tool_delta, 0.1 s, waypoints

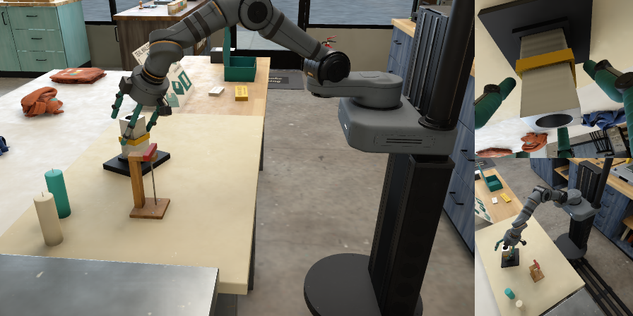R -315 457 1092, -47 84 26, -4 27 -96, 103. Base. Camera 566, 0 45 89, 100 0 0

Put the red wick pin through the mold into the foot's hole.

R499499495499500500500 B500500500
